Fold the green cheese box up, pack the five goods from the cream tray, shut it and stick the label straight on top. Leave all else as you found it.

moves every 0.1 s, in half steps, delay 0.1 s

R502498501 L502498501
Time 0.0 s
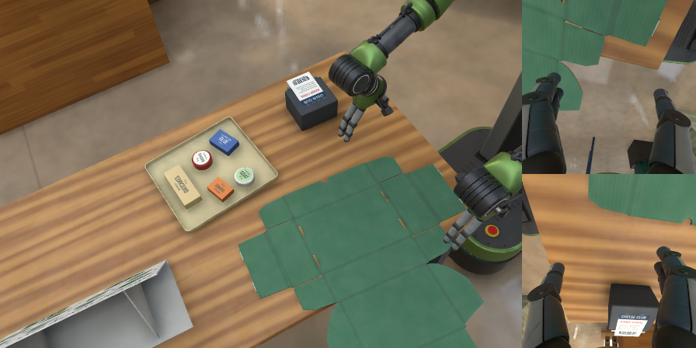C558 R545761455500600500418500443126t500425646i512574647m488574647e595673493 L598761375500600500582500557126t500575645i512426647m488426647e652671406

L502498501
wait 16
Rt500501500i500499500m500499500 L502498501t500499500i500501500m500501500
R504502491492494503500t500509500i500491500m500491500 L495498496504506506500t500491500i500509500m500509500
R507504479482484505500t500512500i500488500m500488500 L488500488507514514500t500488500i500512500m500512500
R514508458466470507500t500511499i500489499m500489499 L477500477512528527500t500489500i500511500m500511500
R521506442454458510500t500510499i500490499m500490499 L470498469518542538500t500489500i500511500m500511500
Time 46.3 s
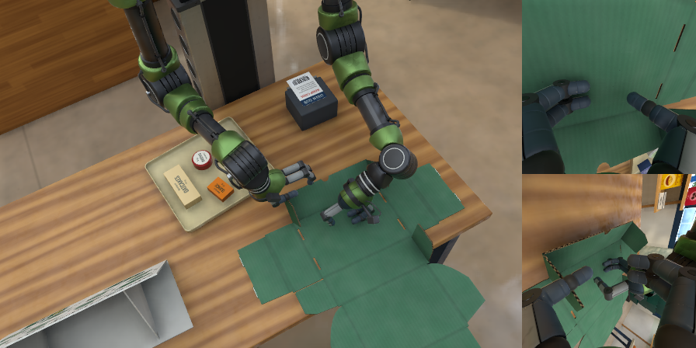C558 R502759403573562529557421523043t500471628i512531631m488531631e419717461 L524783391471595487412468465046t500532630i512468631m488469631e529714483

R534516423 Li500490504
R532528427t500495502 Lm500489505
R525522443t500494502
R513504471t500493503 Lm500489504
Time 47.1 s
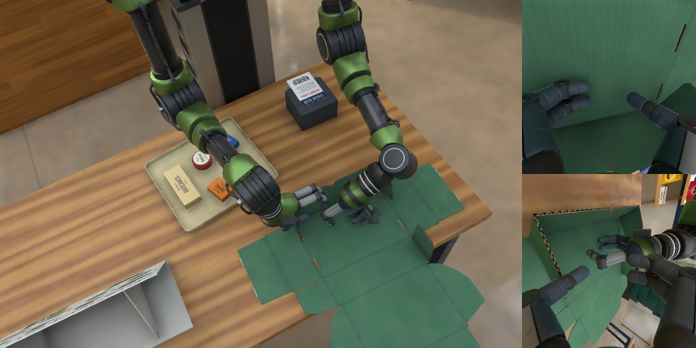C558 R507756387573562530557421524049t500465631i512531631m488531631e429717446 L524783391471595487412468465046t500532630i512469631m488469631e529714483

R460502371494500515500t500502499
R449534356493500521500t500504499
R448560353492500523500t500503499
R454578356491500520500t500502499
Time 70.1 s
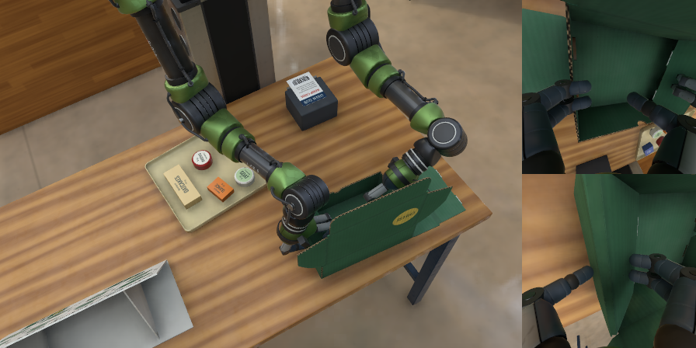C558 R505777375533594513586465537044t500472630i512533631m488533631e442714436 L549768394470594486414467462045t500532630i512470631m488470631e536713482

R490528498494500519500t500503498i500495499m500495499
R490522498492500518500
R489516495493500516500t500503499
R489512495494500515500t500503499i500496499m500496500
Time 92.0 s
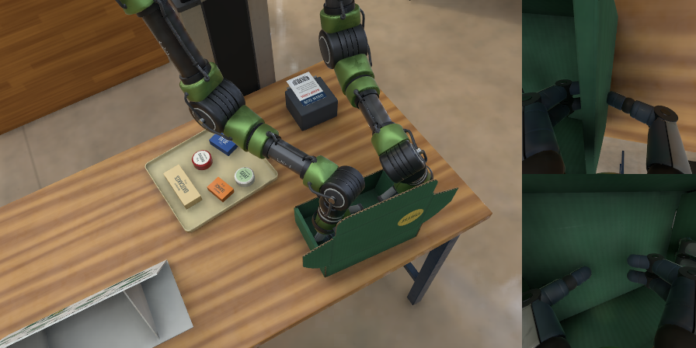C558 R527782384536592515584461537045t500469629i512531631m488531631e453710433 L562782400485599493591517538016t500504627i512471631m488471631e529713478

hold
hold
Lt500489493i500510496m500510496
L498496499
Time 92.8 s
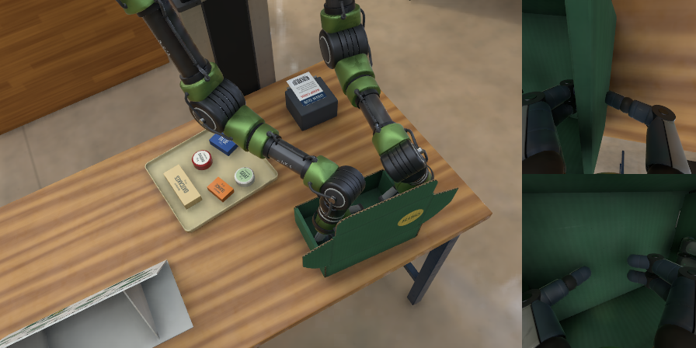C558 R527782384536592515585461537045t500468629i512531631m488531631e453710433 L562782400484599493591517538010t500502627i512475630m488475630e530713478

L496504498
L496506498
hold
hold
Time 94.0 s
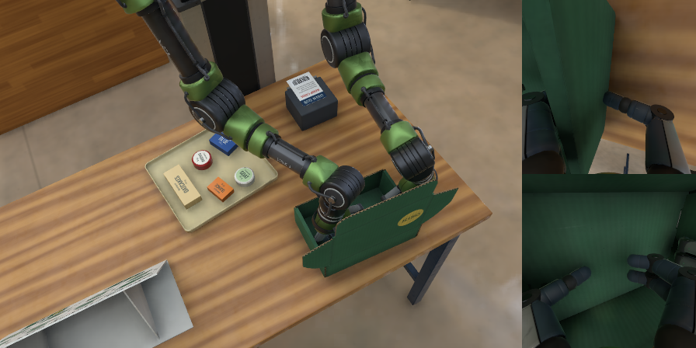C558 R527782384536592515584461537045t500468629i512531631m488531631e453710432 L563785399475596488589528537009t500501627i512474630m488474630e531713479

L496528500t500500502m500502500
L495530502t500499501
L497532503t500499500
Li500502500
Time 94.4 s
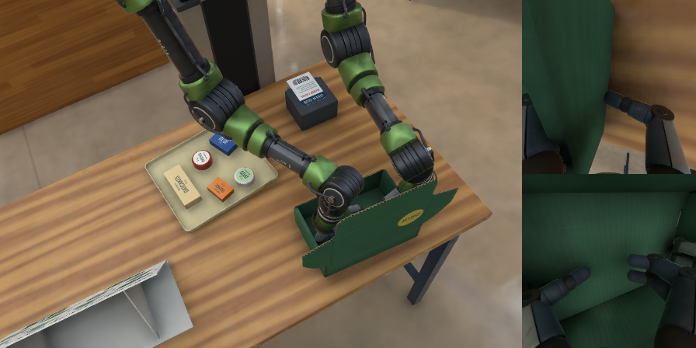C558 R527782384536592515584461537045t500468629i512531631m488531631e453709432 L563786399475596488589527537011t500502628i512474630m488474630e531713478

L496532505t500499500
L496532505
Rt500481505 Lt500499500
Lm500501500
hold
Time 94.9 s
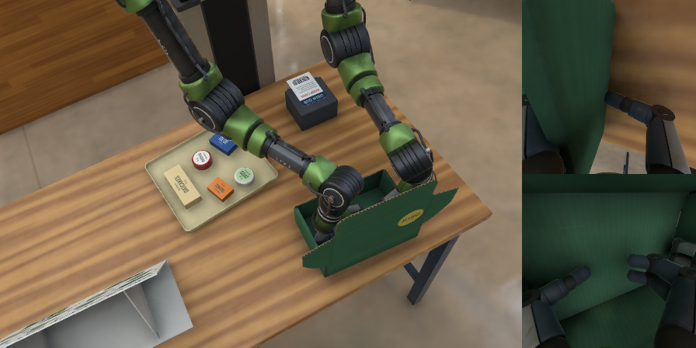C558 R527782384536592515584460537045t500468629i512531631m488531631e453709432 L562786399476596488589527537011t500502628i512474630m488474630e531713478

Lt500499500
L496526505504500502500
L494516504505500498500
L494504504508500491500
L495494502512500483500
L495488502511500481500
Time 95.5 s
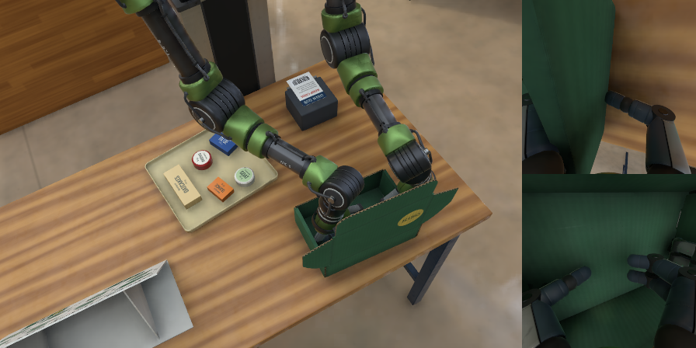C558 R527782384536592515584461537045t500469629i512531631m488531631e453710432 L562786399478597489590524537011t500503628i512475630m488474631e531713478

L495488502508500486500
Li500501500
hold
L498500499501500498500
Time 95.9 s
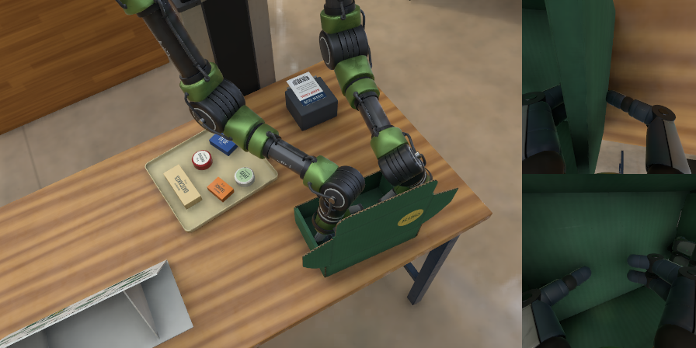C558 R527782384536592515585461537045t500469629i512531631m488531631e453710433 L562784399487599494591515538012t500504630i512475631m488475631e529713477

hold
Lt500497498
Lt500496497m500502499
Rt500482506 Lt500492494i500504498m500505498
L497500501t500491493i500505498m500506498
L497498501498500504500t500490493i500506498m500506498
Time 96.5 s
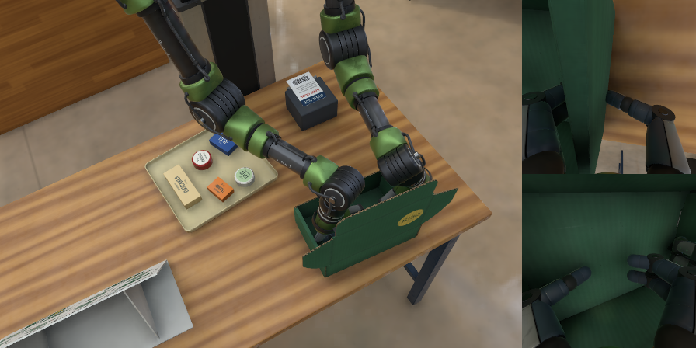C558 R527782384536592515585461537045t500469629i512531631m488531631e453710433 L563785399487599494591514538010t500503629i512476630m488476630e529713477

L497496501497500507500
L500492500495500511500t500490493i500506498m500506498
L500490500494500515500m500507498
L498486499493500516500t500489492i500507497
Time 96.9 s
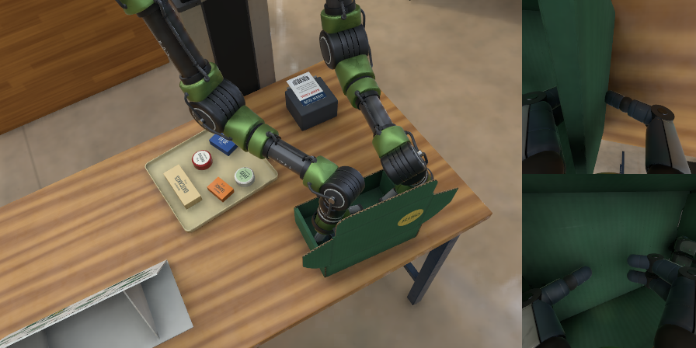C558 R526783384536592515585461537044t500469629i512531631m488531631e453710433 L563784399483598493591518538008t500502628i512477630m488477630e530713478

Rt500481505 L498486499493500516500t500489492i500507497m500507497
Rt500480505 Lt500488492i500508497m500508497
Rt500481505 Lt500489492m500508497
Li500508496m500509496
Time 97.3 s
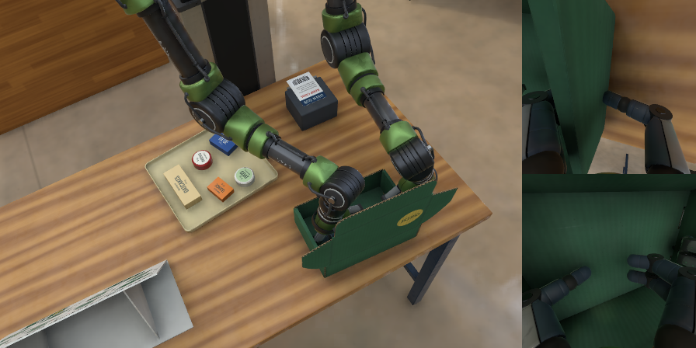C558 R526782384536592515585461537045t500468630i512531631m488531631e453710433 L562783400476596489589527537004t500500628i512478630m488478630e531713479

Lt500488491i500509496
Lt500488490i500510496m500510495
hold
L496498498t500491493i500507497m500507497
L496508498t500493495i500505498m500505498
L495516498t500494496i500503498m500504498
L495522498t500496497m500503498
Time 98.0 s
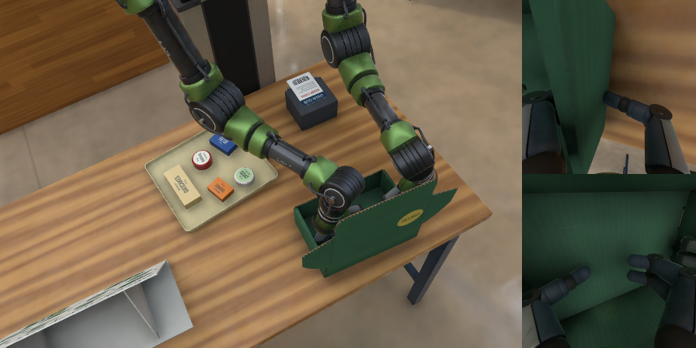C558 R526782384535592515585461537045t500468630i512531631m488531631e453710433 L562784400475596489589527537004t500500628i512479631m488479631e531713479

L495526498t500497499i500502499m500502499
Rt500482505 L495530498t500498500
L493530497502500501500t500499502i500502500
L492532499
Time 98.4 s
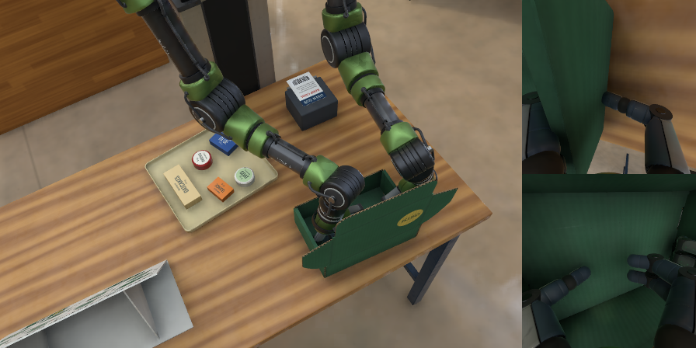C558 R526782384536592515584461537046t500468630i512531631m488531631e453709432 L563785399475596488589527537005t500499626i512477630m488477630e531713478

Rt500483505 L494534499t500499501m500502499
L493534501t500499501
hold
L493532501
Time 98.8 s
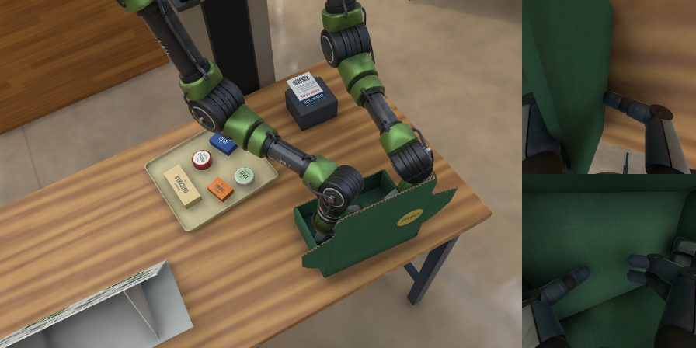C558 R526782384536592515584461537046t500468630i512531631m488531631e453709432 L563786399476596488589527537006t500500627i512477630m488478630e531713478

Lm500501500
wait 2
R498520505t500484505 L493528501t500499500i500501500
R504510506 L493526501t500500499i500501500m500501500
R509492508 L493518501t500501500i500498500m500498500
R513470510 L495510502t500503500i500497500m500497500
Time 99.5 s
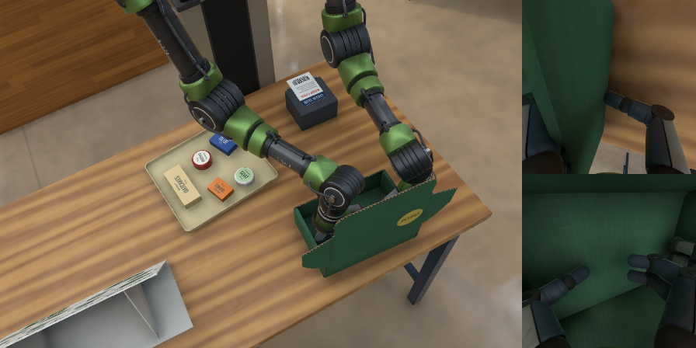C558 R527782384536592515584461537048t500465631i512531631m488531631e454710432 L562786399476596488589527537007t500502627i512477630m488477630e531713478

R511436509504500495500t500489503 L495494502t500504501i500495500m500495500
R502404505503502493500t500495501 L496476505t500512501i500492500m500492501
R477388497504502491500t500510497 L496446505501500503500t500530501i500482512m500481513
R443392490505502489500t500514496 L498416505498500504500t500526501i500486511m500486512
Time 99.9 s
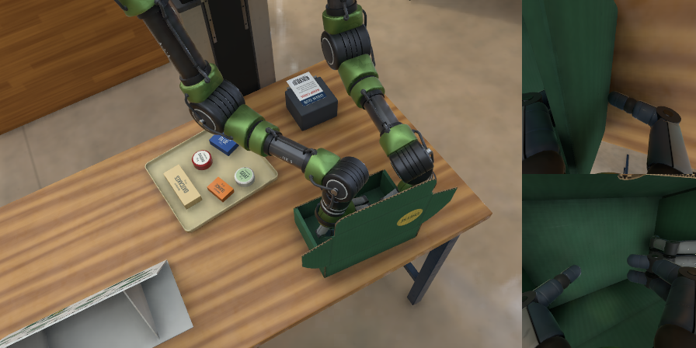C558 R529771385538591517584458536059t500454634i512531631m488531631e453710433 L562785399475596489589527537024t500511628i512470631m488470631e531713479

R403414477505502489500t500512496 L501392507494500513500t500516501i500495505m500495505
R372436468506500487500 L506380511490500522500t500504501i500505496m500505496
R356456461505500489500 L516380524487500534500i500508492m500505493
R356464461505500489500 L524390535486502537500i500507491m500504493
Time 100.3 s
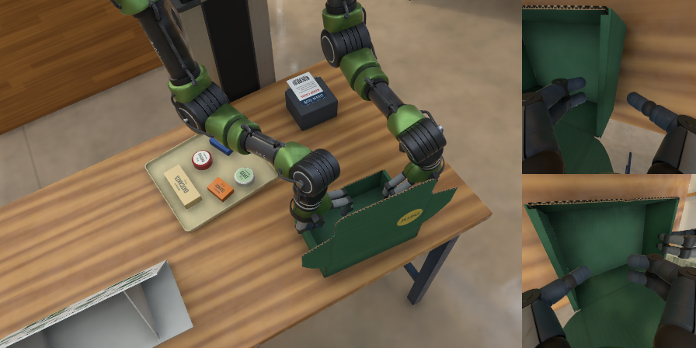C558 R514757381544588519581452534046t500468630i512531631m488531631e444713436 L562767400468594485586535536052t500532630i512463638m488463638e531714481

R380472470504500491500 L528414541488502532500i500505495m500506494
R411480479 L525440537492502523500
R448488488 L517466527m500503498
R474494495 L507484514498500505500
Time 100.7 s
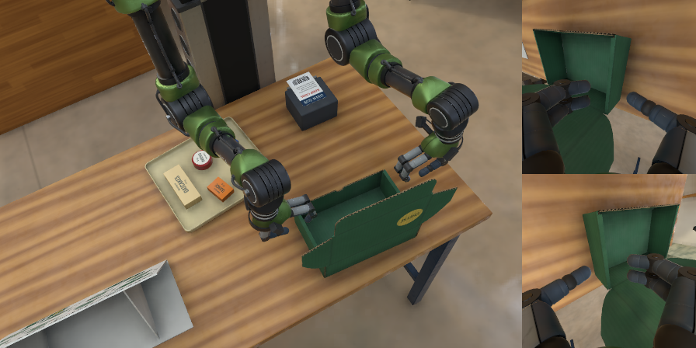C558 R495752376549585520578447533045t500468630i512531631m488531631e434716439 L566753406452586480579552533045t500532630i512469631m488469631e535714483

hold
R496500500500500500500 L499500502
hold
hold
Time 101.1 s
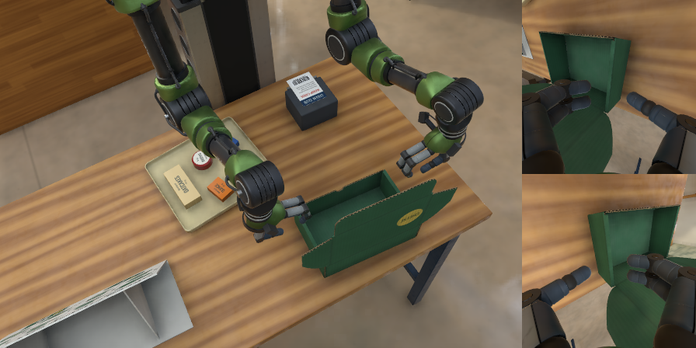C558 R493752375549585521578447533045t500468630i512531631m488531631e433716440 L567752406451585479578553533045t500532630i512469631m488469631e535714484

hold
hold
R497500503 L498500504
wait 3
L499500502
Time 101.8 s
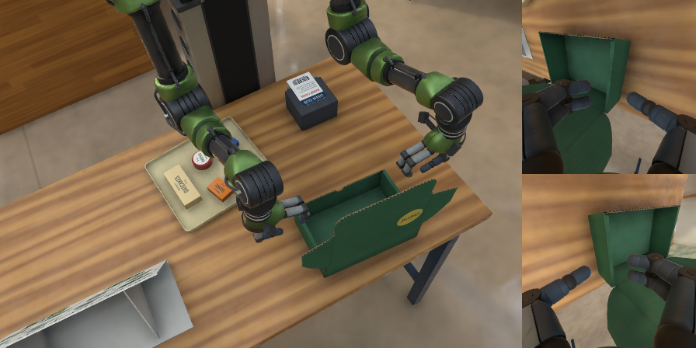C558 R493752375549585521578447533045t500468630i512531631m488531631e433716440 L567752407451585479578553533045t500532630i512469631m488469631e535714484

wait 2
Lt500502502i500499502m500498502
Lt500512510i500489509m500489509
Lt500527516i500474516m500474516
Lt500536513i500468513m500468513
Lt500529505i500474506m500474506
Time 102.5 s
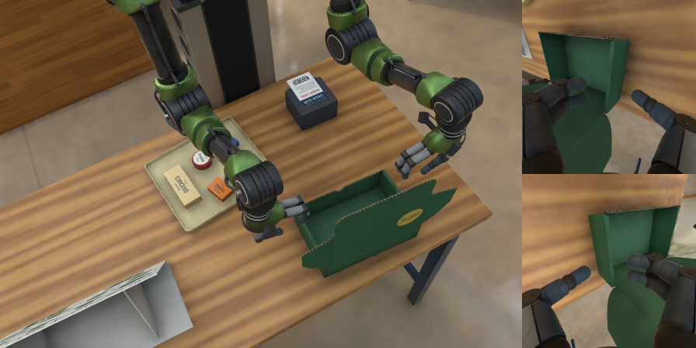C558 R493752375549585521578447533045t500468630i512531631m488531631e433716440 L567752407451585479578553533071t500545640i512456641m488456641e535714484

hold
Lt500507499i500491499m500491499
hold
Lt500501500
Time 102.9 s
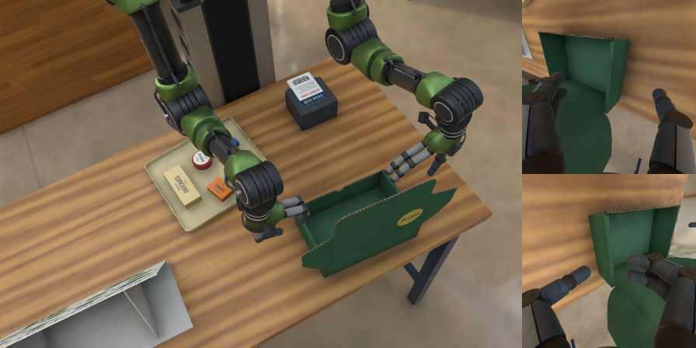C558 R493752375549585521578447533045t500468630i512531631m488531631e433716440 L567752407451585479578553533126t500575645i512428647m488428647e535714484

Rt500499502i500502502m500502502 Lm500499500
Rt500489510i500511510m500511510
Rt500473516i500526516m500526516
Rt500464512i500532513m500532513
Rt500471505i500526506m500526506
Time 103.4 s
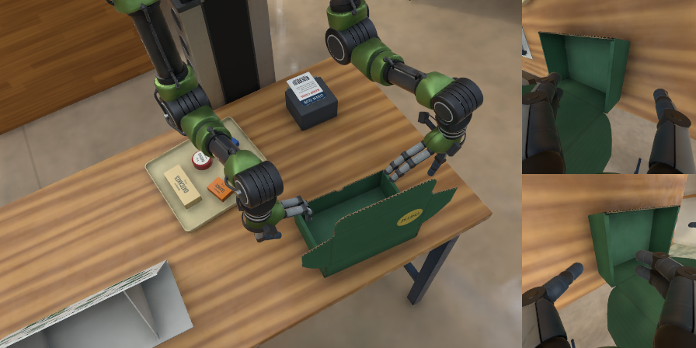C558 R493752375549585521578447533084t500449644i512550644m488550645e433716440 L567752407451585479578553533126t500575645i512426647m488426646e535714484

hold
Rt500493499i500509499m500509499
Rt500497500
hold
R496500505499504497500t500510500i500491500m500491500 L507496509501500498500t500492500i500509500m500509500
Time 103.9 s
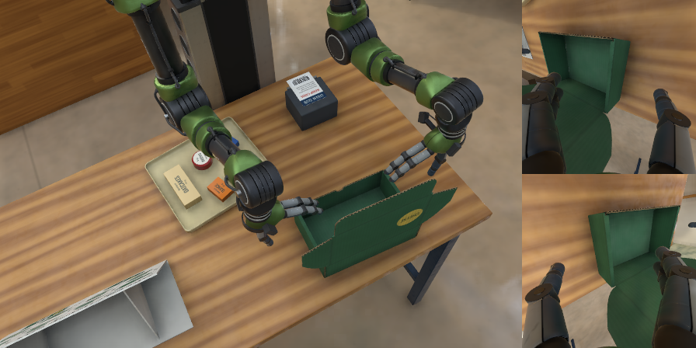C558 R493752375549585521578447533126t500425645i512573647m488573647e433716440 L567752407451585479578553533126t500575645i512426647m488426646e535714484

R491502511499514493500t500512500i500488500m500488500 L521492522500498496500t500488500i500512500m500513500
R483504523497530486500t500511500i500489500m500489500 L544486543501496492500t500489500i500511500m500512500
R475506537497548477500t500511500i500489500m500489500 L571478568502494486500t500489500i500511500m500511500
R467508551498562469500t500511500i500489500m500489500 L596472590504494482500t500489500i500511500m500512500
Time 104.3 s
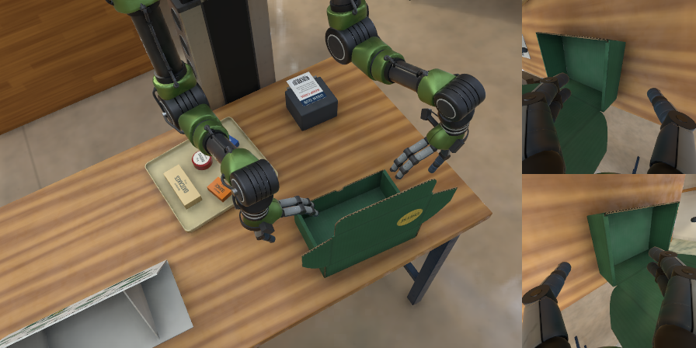C558 R492753377553583517579445528108t500436646i512562647m488562647e431717443 L570751409453586479579551534109t500564646i512438647m488438647e535714485

R462510558501572463500t500511500i500489500m500489500 L611468605505494478500t500489500i500511500m500512500
R461508559505578463500t500510500i500489500m500489500 L618466610506492476500t500489500i500511500m500511500
R461506559511580465500t500502500i500500499m500500499 L621466612509492475500t500489500i500511500m500512500
R461502559518580469500t500504500i500497500m500497500 L621466612512490477500t500489500i500511500m500512500
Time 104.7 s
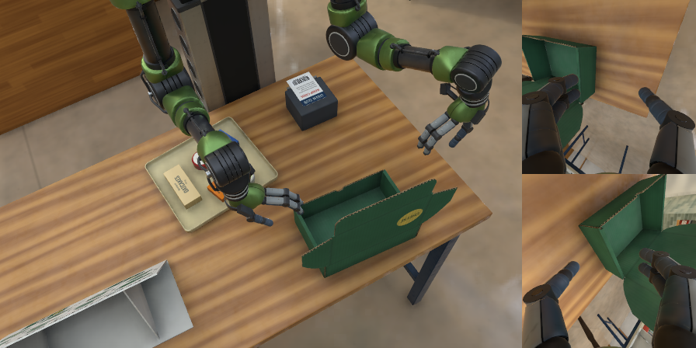C558 R487754385569572493572431499082t500449646i512549647m488549647e419717462 L587747425463591479583542537082t500551646i512451647m488452647e536715490

R461500559524580471500i500497500m500497500 L624466611514490478500t500489500i500511500m500512500
R463498560528580475500t500504499i500495500m500495500 L620466609516490479500t500489500i500512500m500511500
R463496560533580479500t500504500i500496500m500496500 L617466606518490479500t500490500i500506500m500505500
R465494559537578481500t500504500i500497500m500497500 L601470594516490483500t500494500i500505500m500505500
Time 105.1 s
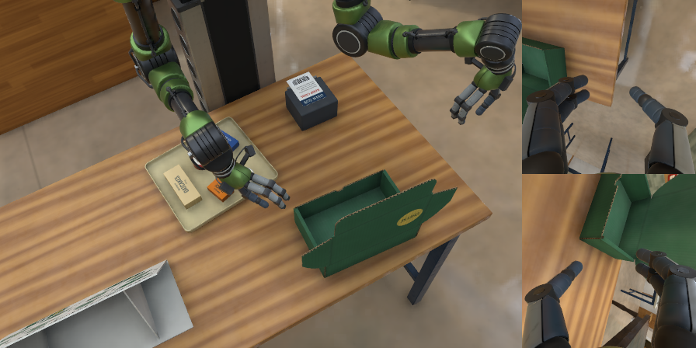C558 R481754393571562468550423461075t500453646i512545647m488545647e410713481 L608741443476596484585529544055t500537646i512464647m488466647e541714491

R464494556541578485500t500509500i500493500m500493500 L580476572513492486500t500498499m500502499
R465494555544576489500t500501500i500499500m500499500 L551484548510494491500t500494498i500506499m500506499
R465494555547574492500t500498500i500501500 L528490525t500499500i500502500m500501500
R466492553548574495500 Li500501500
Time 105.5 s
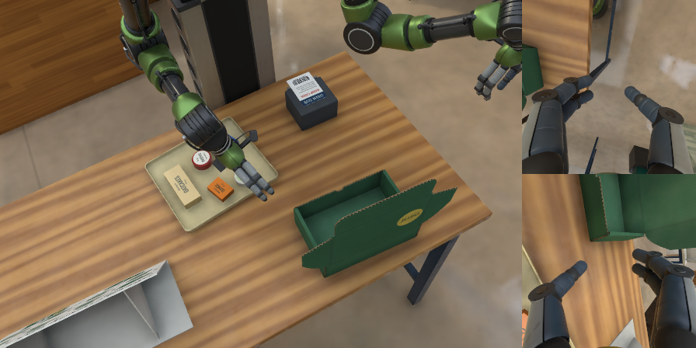C558 R475753402558566452518432429063t500460646i512540647m488540647e402708491 L623737457484598490584519550043t500530645i512470647m488471646e547713492

R468492554550572496500
R469492552551572498500
R467494551553570499500
R468494549554570502500
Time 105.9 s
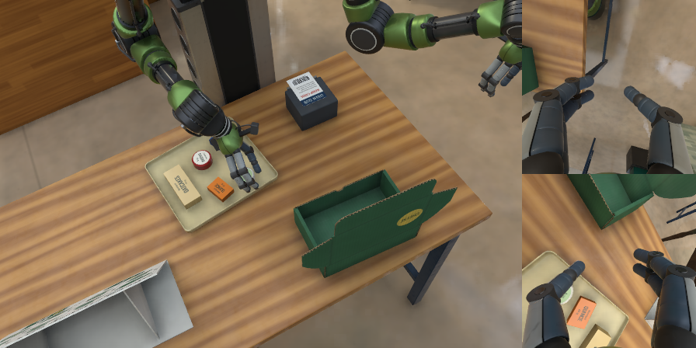C558 R469752411539578452483455413069t500456646i512542647m488542647e397705495 L624737458485598491584517551042t500530646i512471647m488471647e548713491

R468494549556570502500
R468492547557568505500
R469492545557564505500
R472492540550556505500
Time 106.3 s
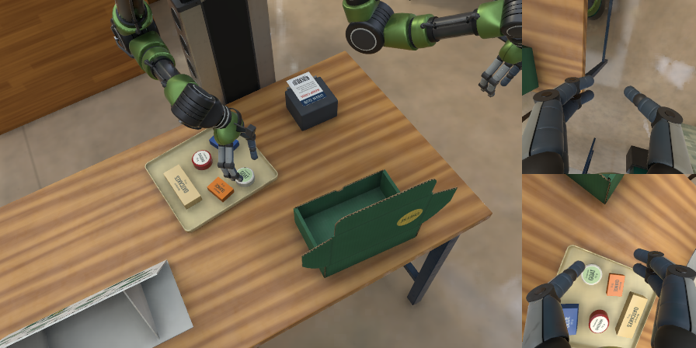C558 R464751419521592466448482417069t500456646i512542647m488542647e398704497 L624737458485598491584517551043t500531646i512471647m488471647e548713491

R477494532540542504500
R484496521525528502500
hold
hold
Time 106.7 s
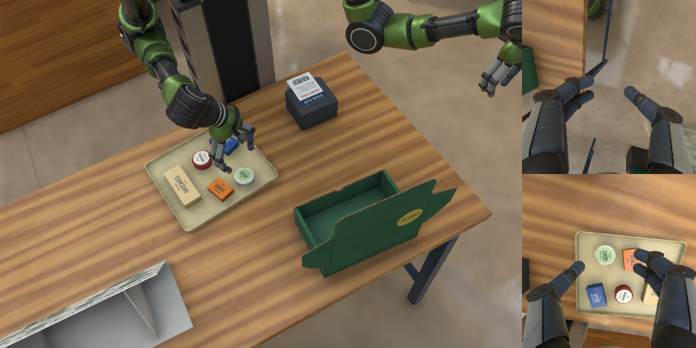C558 R460751425512598485427499431069t500456646i512543647m488542647e402705498 L624737458485598491584517551043t500531646i512471647m488471647e548713491

R497500503502502501500
hold
hold
hold
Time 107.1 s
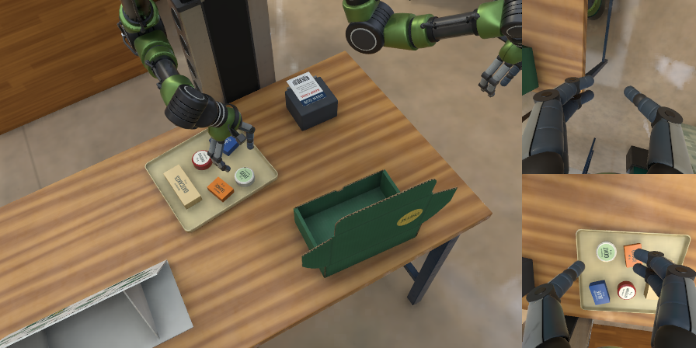C558 R459751426511599488425500434069t500456646i512543647m488542647e402705498 L624737458485598491584517551043t500531646i512471647m488471647e548713491

hold
hold
L497498501
L496498500
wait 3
B500499499
B497492494
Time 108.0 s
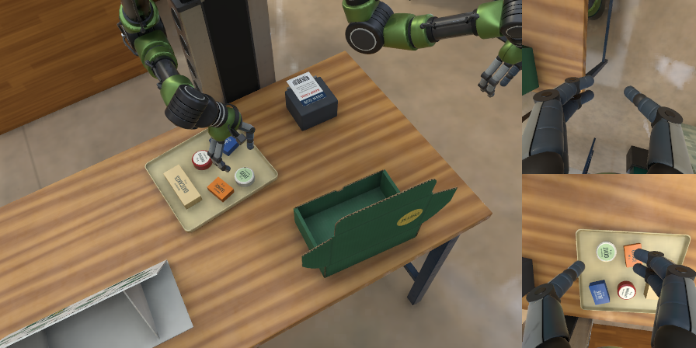C558 R459751426511599487425500433069t500456646i512543647m488542647e402705498 L624737458485598491584517551043t500531646i512471647m488471647e548713491

B492478486
L494494499 B487463476
B483453469
B481449466
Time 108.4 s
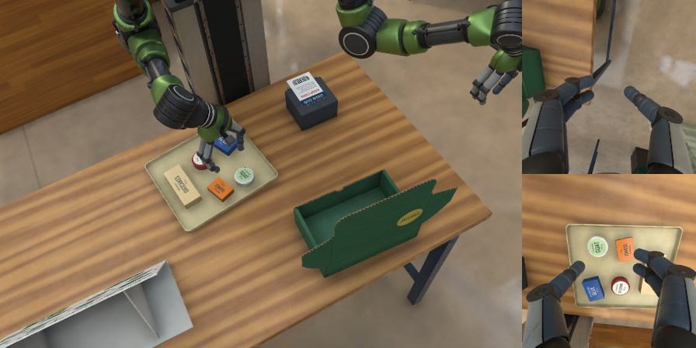C558 R449750425510599487423499436069t500456646i512543647m488542647e394704500 L615738451484598492586518548043t500531646i512471647m488471647e538713487

B482450468
B486459473
R510498502 B490473481
B496489491
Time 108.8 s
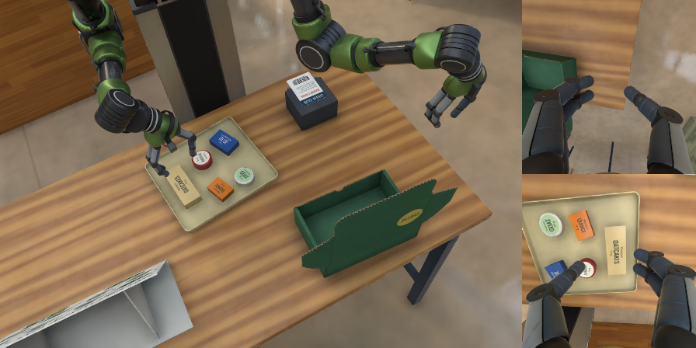C558 R418751424510598486417501444069t500456646i512543647m488542647e372704503 L585736434485599494590517540043t500531646i512471647m488471647e516713477

hold
hold
hold
hold
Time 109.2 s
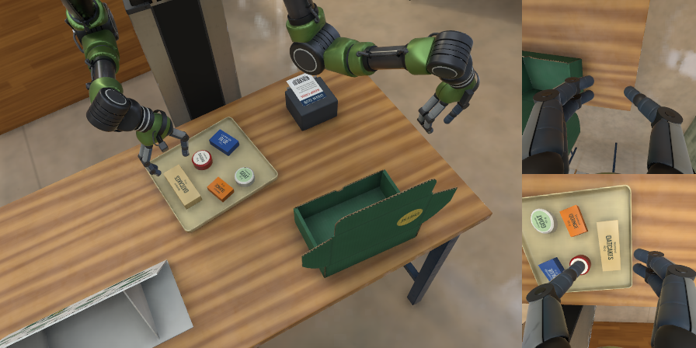C558 R416750424509599486416500445069t500456646i512543647m488542647e369705504 L584737432484598494591517539043t500531646i512471647m488471647e513712476

hold
hold
hold
hold
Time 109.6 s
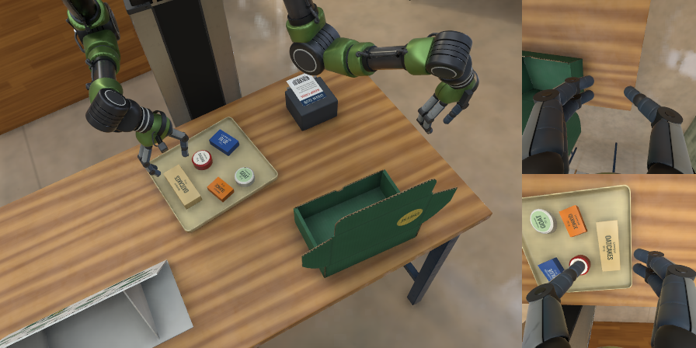C558 R415751424510599486416500445069t500456646i512543647m488542647e370705504 L583737432484599494591517538043t500531646i512471647m488471647e513713476

hold
hold
hold
hold
